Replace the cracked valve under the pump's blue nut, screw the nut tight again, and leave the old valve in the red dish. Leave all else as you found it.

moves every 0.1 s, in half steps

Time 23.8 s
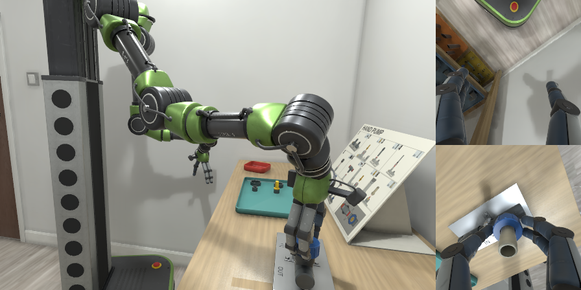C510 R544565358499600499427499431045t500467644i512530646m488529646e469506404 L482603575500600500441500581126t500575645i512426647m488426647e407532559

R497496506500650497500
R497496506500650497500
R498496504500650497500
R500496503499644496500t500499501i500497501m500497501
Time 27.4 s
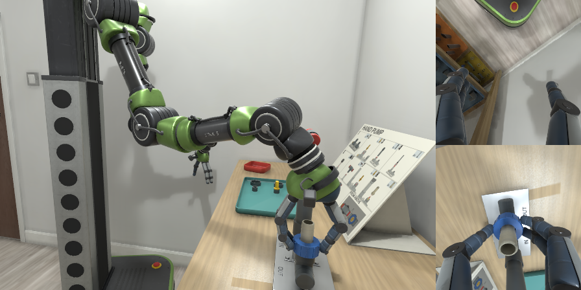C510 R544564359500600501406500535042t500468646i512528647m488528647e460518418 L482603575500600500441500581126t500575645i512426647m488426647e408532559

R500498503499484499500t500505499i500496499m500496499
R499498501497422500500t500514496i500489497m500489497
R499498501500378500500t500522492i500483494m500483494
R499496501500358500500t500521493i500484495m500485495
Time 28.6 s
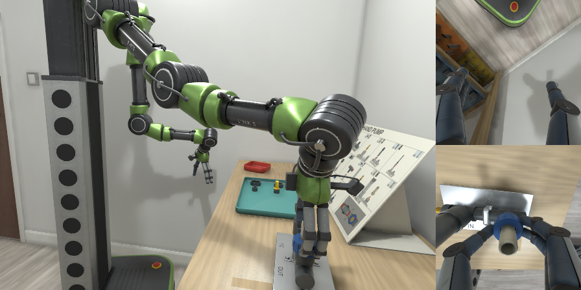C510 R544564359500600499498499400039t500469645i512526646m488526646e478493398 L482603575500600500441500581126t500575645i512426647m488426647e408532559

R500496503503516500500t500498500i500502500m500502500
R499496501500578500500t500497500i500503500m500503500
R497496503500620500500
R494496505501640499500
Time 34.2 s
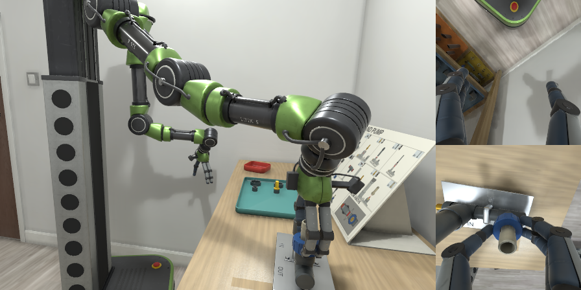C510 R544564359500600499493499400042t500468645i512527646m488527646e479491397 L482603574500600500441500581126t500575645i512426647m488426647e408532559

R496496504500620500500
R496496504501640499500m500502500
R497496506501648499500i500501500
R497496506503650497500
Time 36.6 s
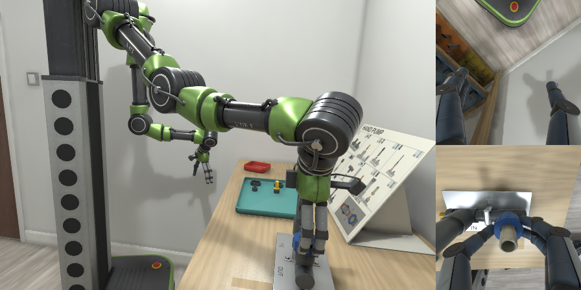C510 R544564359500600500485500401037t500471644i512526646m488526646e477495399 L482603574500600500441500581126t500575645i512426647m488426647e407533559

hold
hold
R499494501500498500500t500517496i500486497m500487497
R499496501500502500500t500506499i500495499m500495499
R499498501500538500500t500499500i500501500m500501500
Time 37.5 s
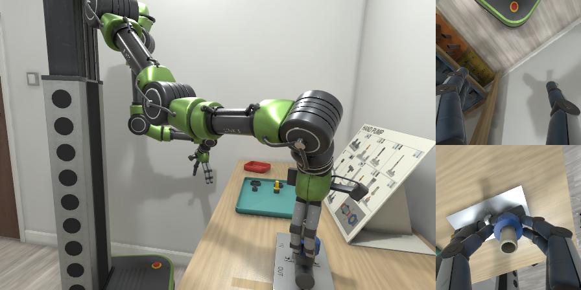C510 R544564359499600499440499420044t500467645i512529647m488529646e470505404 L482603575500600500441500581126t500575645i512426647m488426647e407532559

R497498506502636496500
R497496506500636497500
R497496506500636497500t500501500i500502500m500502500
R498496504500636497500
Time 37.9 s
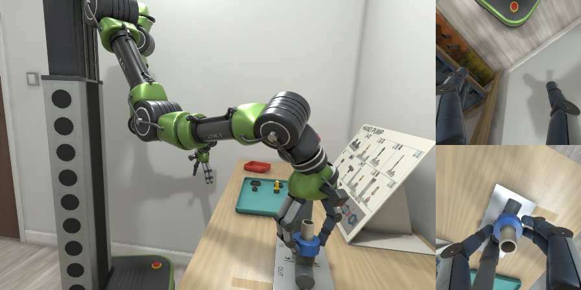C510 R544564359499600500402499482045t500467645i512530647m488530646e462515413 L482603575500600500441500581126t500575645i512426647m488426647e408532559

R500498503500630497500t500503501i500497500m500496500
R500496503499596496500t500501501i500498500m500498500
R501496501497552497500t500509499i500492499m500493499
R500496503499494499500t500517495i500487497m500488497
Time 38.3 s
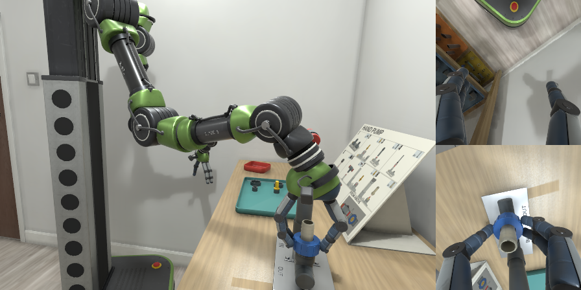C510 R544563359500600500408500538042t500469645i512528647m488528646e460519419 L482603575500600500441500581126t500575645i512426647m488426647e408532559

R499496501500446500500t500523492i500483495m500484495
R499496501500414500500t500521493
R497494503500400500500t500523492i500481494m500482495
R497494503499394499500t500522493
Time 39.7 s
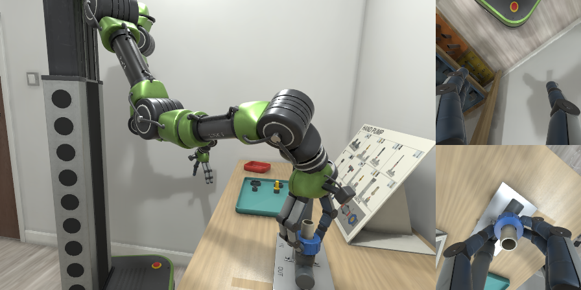C510 R544563359500600500409500458038t500471644i512527646m488527646e464512410 L482603575500600500441500581126t500575645i512426647m488426647e407532559

R499496501500530500500t500498500i500502500m500502500
R497492503500562500500t500497500i500503500m500503500
R497488503500590500500t500496500i500504500m500504500
R499480501499602499500t500494500i500507500m500507500
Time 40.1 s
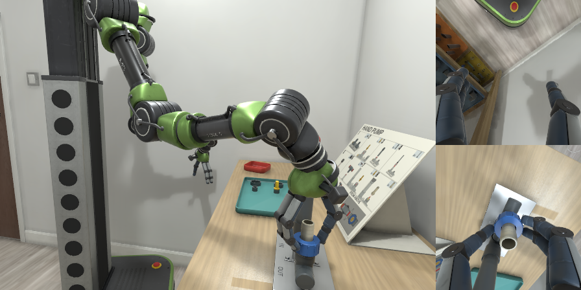C510 R544562359499600500402499482045t500468645i512530646m488530646e462515413 L482603575500600500441500581126t500575645i512426647m488426647e407532559

R500474500499608499500t500496500
R501470501497602497500t500504501i500495501m500496501
R503474500499576496500t500511501i500488501m500489501
Rt500511500i500488500
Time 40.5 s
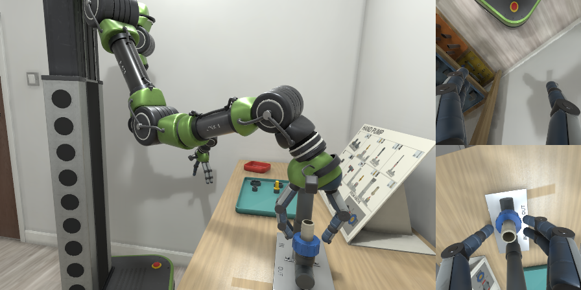C510 R544559359500600500407500535044t500468645i512530647m488530647e461518418 L482603575500600500441500581126t500575645i512426647m488426647e408532559

Rt500512500i500487499m500488500
R499496501500506500500t500512500i500488500m500487500
Rt500511500i500494500m500494500
Rt500505500i500495500m500494500
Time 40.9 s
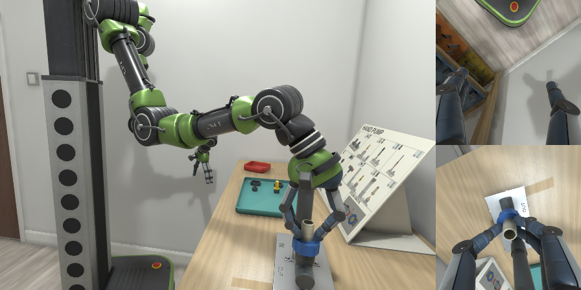C510 R544558359501600500410501543017t500483646i512516647m488517647e461518418 L482603575500600500441500581126t500575645i512426647m488426647e408532559

Rm500497499
Rt500506497i500492497m500492497
Rt500513494i500488495m500489495
Rt500516492i500487494m500487495
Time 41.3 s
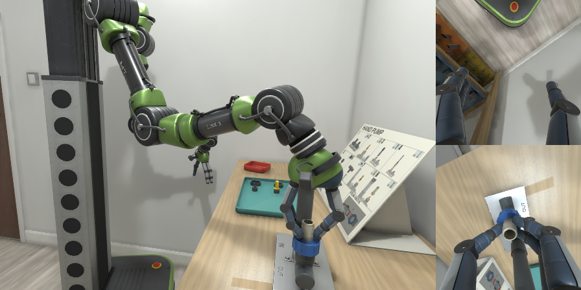C510 R544558359500600500410500543012t500485645i512514646m488514646e461518418 L482603575500600500441500581126t500575645i512426647m488426647e408532559

Rt500515493
Ri500487495
hold
R497496503
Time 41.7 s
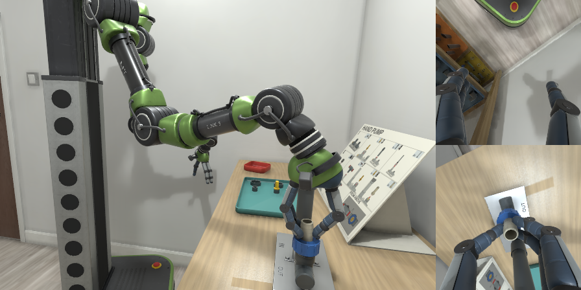C510 R544558359500600500410500543011t500486644i512515646m488514646e461518418 L482603575500600500441500581126t500575645i512426647m488426647e408532559

R497488503
R497478503
R499470501
R499464501
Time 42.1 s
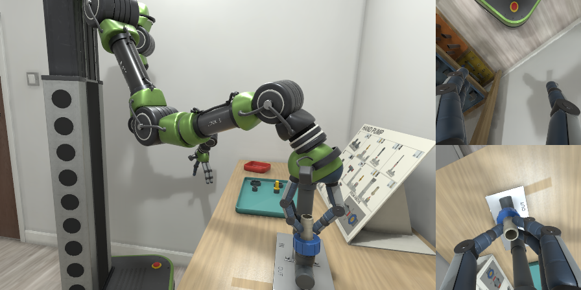C510 R544555359501600500410501543011t500486644i512515646m488514646e461518418 L482603575500600500441500581126t500575645i512426647m488426647e408532559

R499454501
R497444503
R499452501
hold
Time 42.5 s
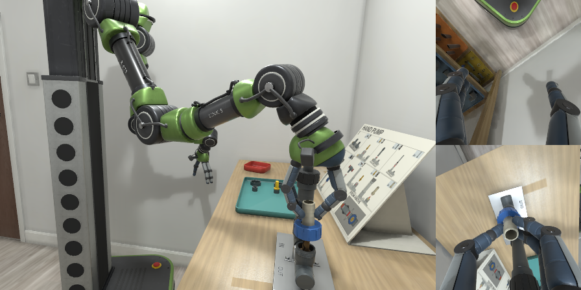C510 R544548359501600500410501543011t500486644i512515646m488514646e462517417 L482603575500600500441500581126t500575645i512426647m488426647e408532559

hold
hold
hold
hold
R473496482
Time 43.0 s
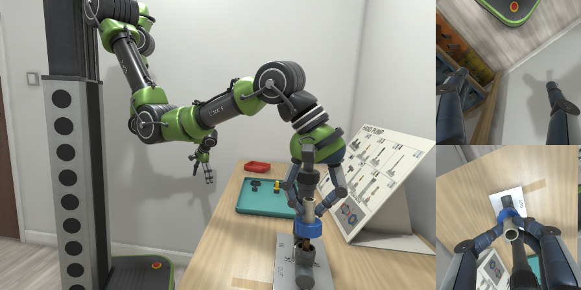C510 R544547359500600500410500543011t500486644i512515646m488514646e462517417 L482603575500600500441500581126t500575645i512426647m488426647e407532559

R449498459
R421510437
R408526426
R408550426
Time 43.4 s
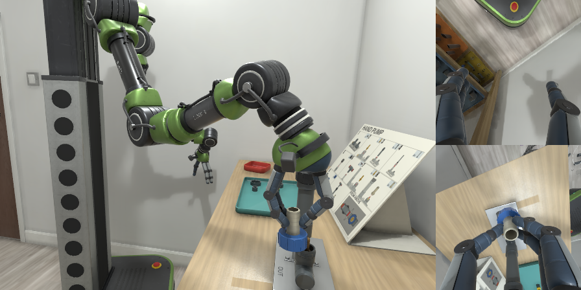C510 R533549349501600500410500543011t500486644i512515646m488514646e458518415 L482603575500600500441500581126t500575645i512426647m488426647e407532559

R418572434
R443590455
R466598474
R482590489t500513495i500486495
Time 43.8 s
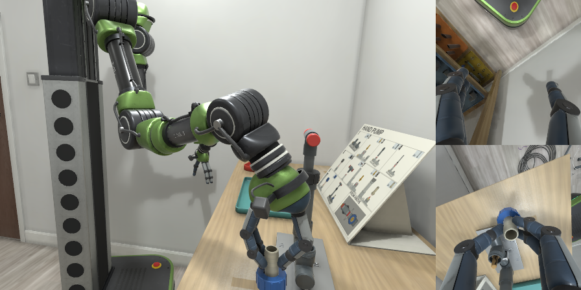C510 R524564342500600500410500543011t500486644i512515646m488514646e452520413 L482603575500600500441500581126t500575645i512426647m488426647e408532559

R492572497
R494556500
R497544503
R499530501
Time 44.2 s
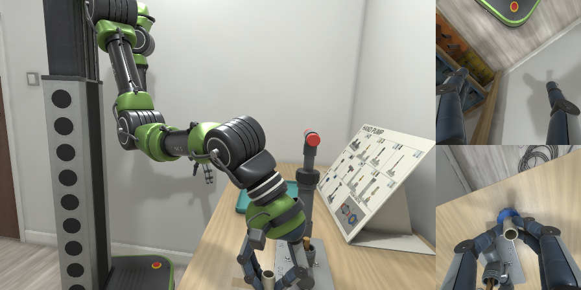C510 R524573341500600500410500543011t500486644i512514646m488513646e451521414 L482603575500600500441500581126t500575645i512426647m488426647e408532559

R499516501t500510496i500489496m500491497
Rt500503499i500496499m500497499
Rt500499500i500501500m500501500
Rt500498500i500502500m500502500
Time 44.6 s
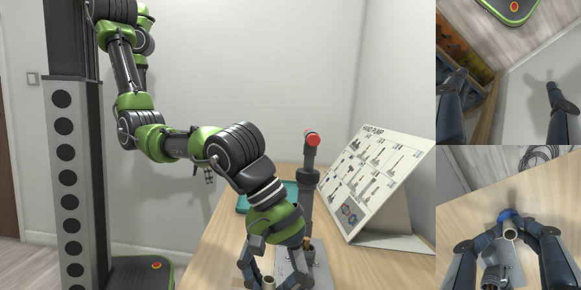C510 R524575341500600500410500543014t500484645i512515647m488515646e451521414 L482603575500600500441500581126t500575645i512426647m488426647e408532559

Rt500497500i500504500m500503500
Rt500496500i500504500m500504500
Rt500494500i500507500m500507500
Rt500496501i500505500
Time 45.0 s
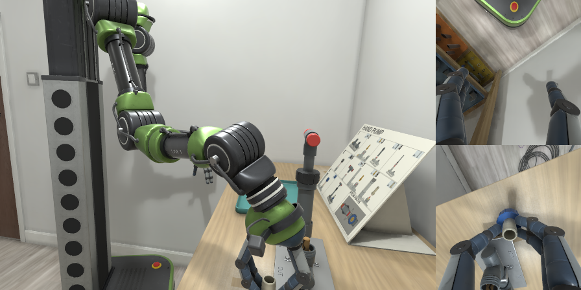C510 R524575341500600500410500543024t500479645i512521647m488520646e451521414 L482603575500600500441500581126t500575645i512426647m488426647e408532559

Rt500497501
hold
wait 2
R499472501
R500448503t500503500i500497500m500497500
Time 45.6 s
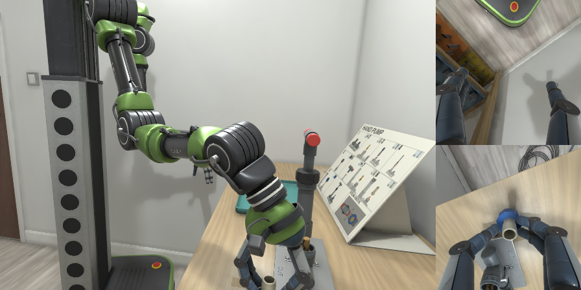C510 R524574341500600500410500543028t500477646i512523647m488522646e451521414 L482603575500600500441500581126t500575645i512426647m488426647e408532559

R503426506t500504499i500497499m500498500
R511416512t500502500i500497500m500498500
R528410528t500505498i500496499m500497499
R552410545t500510497i500492498m500492498
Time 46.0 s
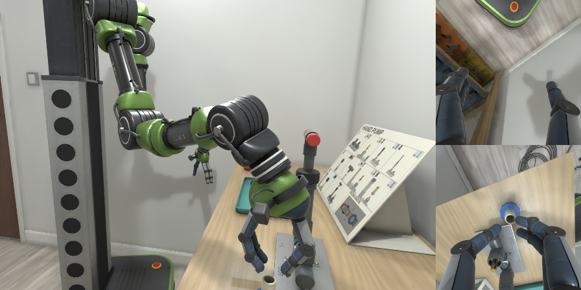C510 R525562343501600500410501543022t500480645i512519646m488520646e452520414 L482603575500600500441500581126t500575645i512426647m488426647e408532559

R575430564t500499500i500500501m500499500
R589458576i500502501m500501501
R589486576t500494502
R576500566m500502501
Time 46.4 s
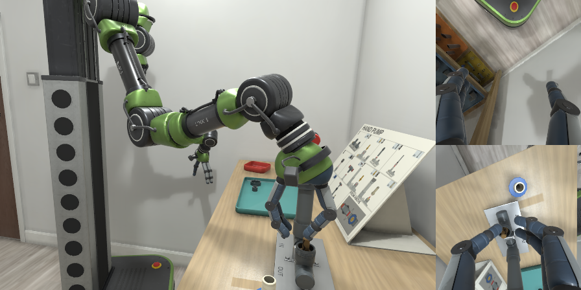C510 R538554353500600500410500543021t500480645i512519647m488518646e459518416 L482603575500600500441500581126t500575645i512426647m488426647e408532559

R550504543
R524502524
R508500512
hold
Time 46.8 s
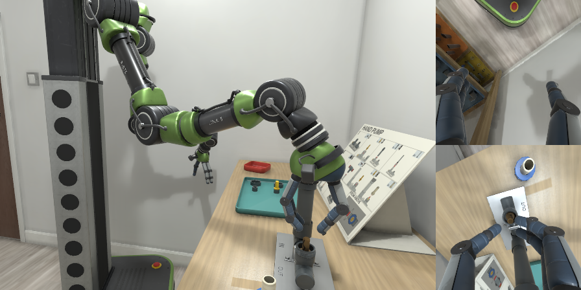C510 R545555358500600500410500543022t500480645i512519647m488519647e462517418 L482603575500600500441500581126t500575645i512426647m488426647e407532559

hold
hold
R499514501
R497530500499500501500
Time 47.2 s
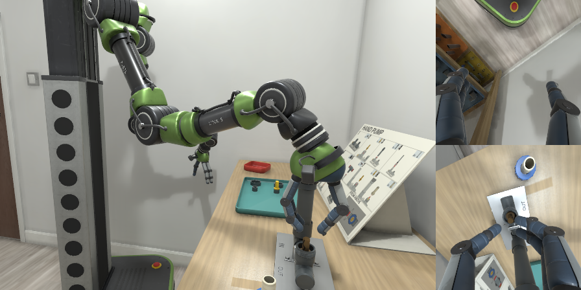C510 R545556359500600500410500543022t500480645i512519647m488519647e462517418 L482603575500600500441500581126t500575645i512426647m488426647e407532559

R497540500
R499540501
R499530501500500500500
hold
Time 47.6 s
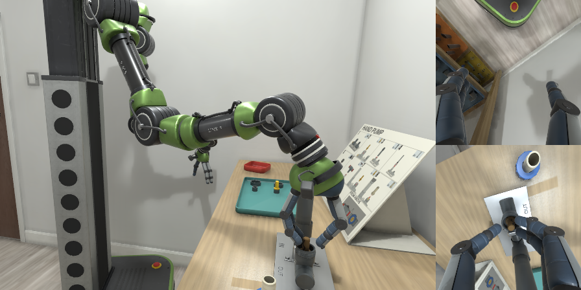C510 R545562359500600500410500543022t500480645i512519647m488519647e461518418 L482603575500600500441500581126t500575645i512426647m488426647e407532559

hold
Rt500504500i500496500m500496500
Ri500495500m500495500
Rt500505500i500495500m500495500
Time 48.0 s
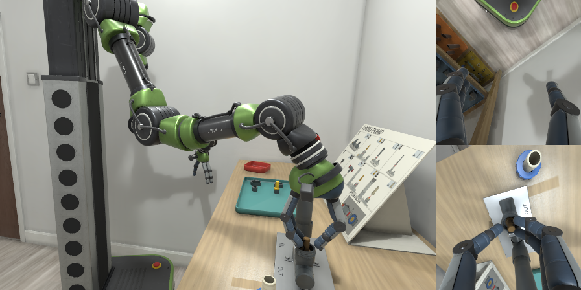C510 R545563358500600500410500543016t500483645i512516647m488516647e461518418 L482603575500600500441500581126t500575645i512426647m488426647e407532559

Rt500505500i500495500m500495500
Rt500505500i500495500m500495500
Rt500504500
Rt500503499i500497499m500497499
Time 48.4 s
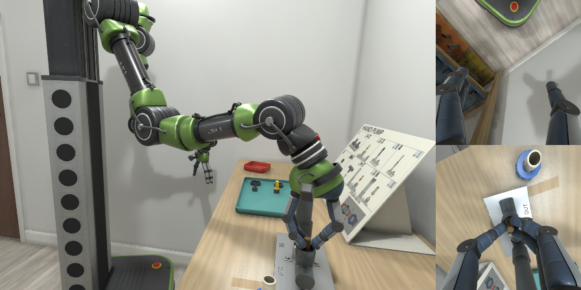C510 R545563358500600500410500543006t500488645i512511647m488511647e461518418 L482603575500600500441500581126t500575645i512426647m488426647e408532559

Rt500502500i500498500m500498500
Rt500503499i500497499m500497499
Rt500505498i500495498m500495498
R497494503i500496498m500496498
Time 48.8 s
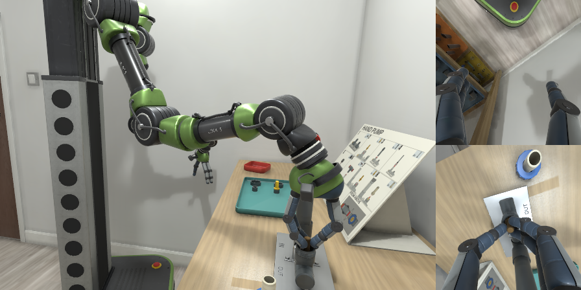C510 R545562358500600500410500543002t500490645i512509646m488509646e461518418 L482603575500600500441500581126t500575645i512426647m488426647e408532559

R497478503t500503499i500498499m500497499
R497460503
R499446501m500497499
R499444501t500503499
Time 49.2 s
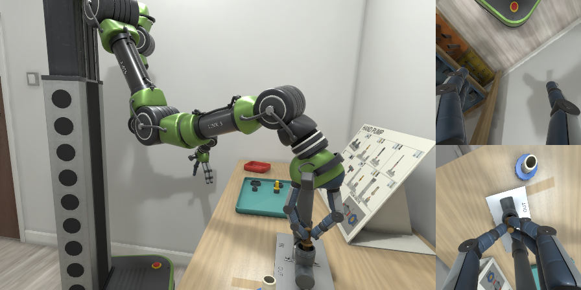C510 R545557359500600500410500543001t500490645i512508646m488509646e461518418 L482603575500600500441500581126t500575645i512426647m488426647e408532559

R499458501
hold
Ri500498500
Rm500496499
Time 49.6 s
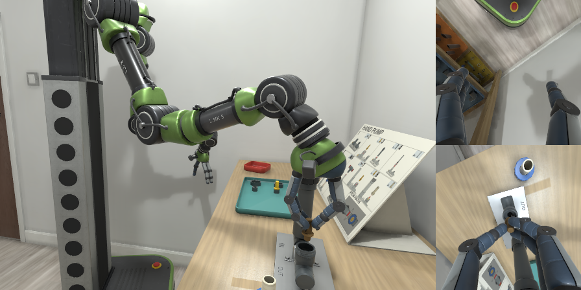C510 R545553359500600500410500543001t500490645i512509646m488509646e462517417 L482603575500600500441500581126t500575645i512426647m488426647e408532559

hold
Rt500504499
R496498501500498500500
R487498504500490500500t500503499
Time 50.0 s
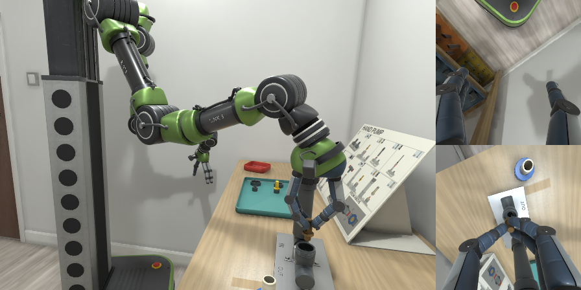C510 R545553359500600500409500542001t500491645i512509646m488509646e462517417 L482603575500600500441500581126t500575645i512426647m488426647e408532559

R474498507500480500500t500502499m500497499
R458498511500468500500t500501499i500499499m500498499
R447498513500458500500t500501500
R443498514500452500500t500501500i500501500
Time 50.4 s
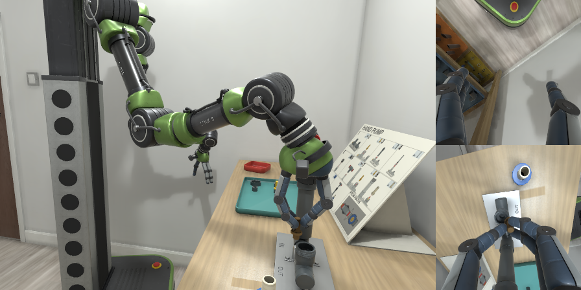C510 R539553360500600500403500526002t500490645i512509646m488509646e458519418 L482603575500600500441500581126t500575645i512426647m488426647e407532559

R443498517500450500500t500502499i500499500m500497499
R448498523500448500500t500503499
R452498536500448500500
R457498566500452500500
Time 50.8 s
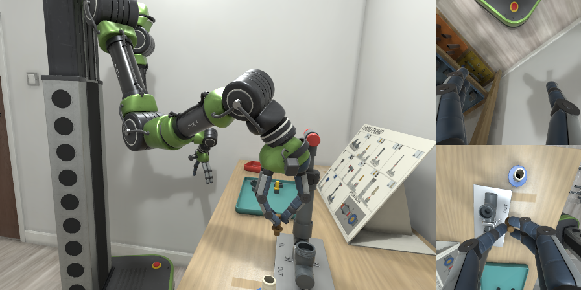C510 R531553364500600499400500498002t500490645i512509646m488509646e453522420 L482603575500600500441500581126t500575645i512426647m488426647e408532559

R461498600501458501500t500502499m500498499
R471498629503462500500t500501500i500499500
R479498643501464501500
R489500648501466501500t500501500i500499500m500499500
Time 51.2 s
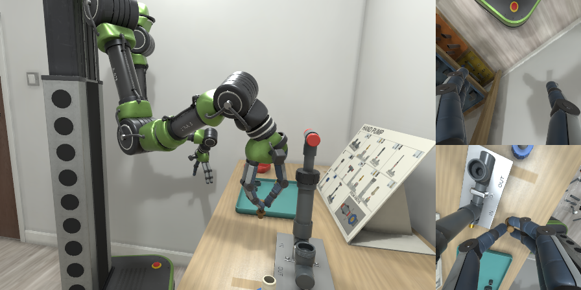C510 R526553383500600499403500477002t500490645i512509647m488509646e446527428 L482603575500600500441500581126t500575645i512426647m488426647e408532559

R496502647500468500500t500501500i500501500
R505502647503472500500
R512502646503476500500
R517502647503480500500t500500499
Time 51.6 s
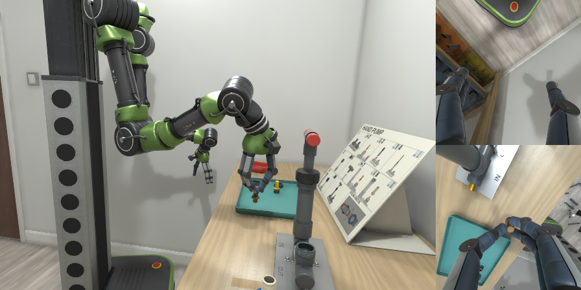C510 R527554406500600499407499462003t500490645i512510647m488510647e441530437 L482603575500600500441500581126t500575645i512426647m488426647e408532559

R520504647500482500500i500499500
R523502647501482499500
R522504648501480499500
R523502647501480499500t500503499i500498499m500497498
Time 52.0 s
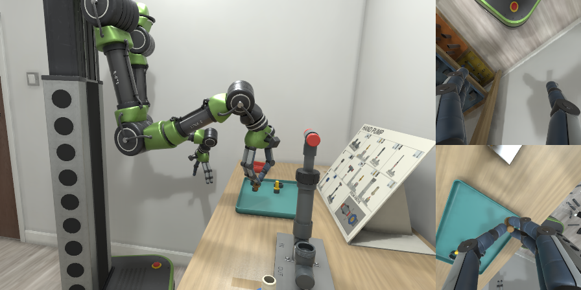C510 R531554430500600499412500453003t500489645i512509647m488509647e439531443 L482603575500600500441500581126t500575645i512426647m488426647e408532559

R523504647501480501500t500505499i500497499m500496498
R523504647501480501500m500496498
R523504647501480499500t500505498i500496498
R522504645501480499500t500504499i500497499
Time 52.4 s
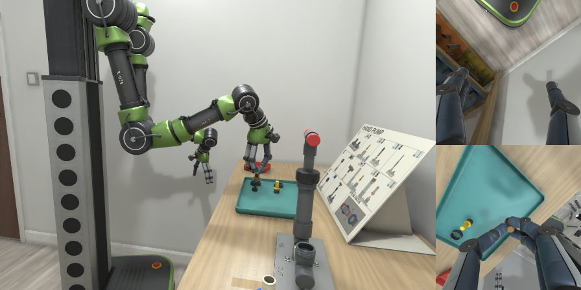C510 R535555453499600499417499444001t500491645i512509646m488509646e440530447 L482603575500600500441500581126t500575645i512426647m488426647e408532559

R522502645501482499500t500502499i500498499m500497499
R525502646501484499500t500501500i500499500m500498500
R523502647501484499500
R525504646501486499500t500501500m500499500
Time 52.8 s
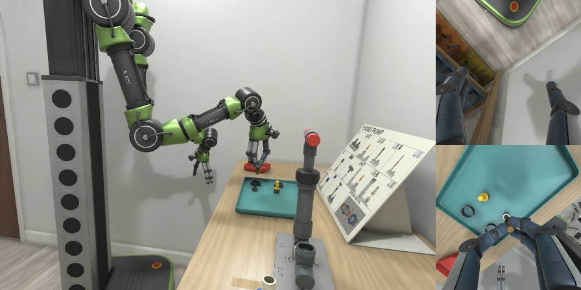C510 R539556476500600499423499436002t500490645i512509647m488509647e445529452 L482603575500600500441500581126t500575645i512426647m488426647e408532559

R522504645503486500500t500501500i500499500
R523502647503486500500
R522502645501486499500t500501500
R525502646501486499500i500500499
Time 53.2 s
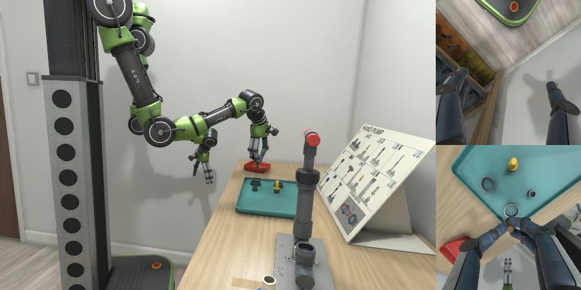C510 R543557499499600499428499431002t500490646i512509647m488509647e452527459 L482603575500600500441500581126t500575645i512426647m488426647e408532559

R523504647501488499500t500500499
R523502644501488499500
R522502645501488499500
R523502644501486499500
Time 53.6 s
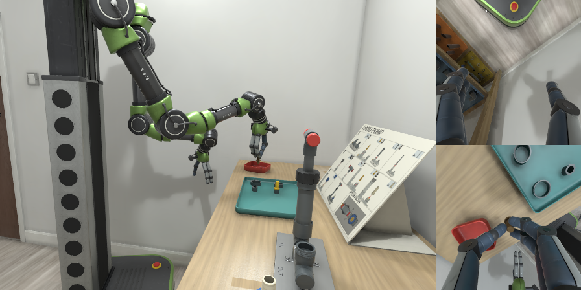C510 R547558522499600499433499426003t500489645i512509646m488509647e460522469 L482603575500600500441500581126t500575645i512426647m488426647e407532559

R523504644501486499500t500504499i500498500m500497499
R522512643501488499500t500506498i500496499m500496498
R521518638501488499500t500506498m500495498
R519524621501490499500t500504499i500497499m500496498
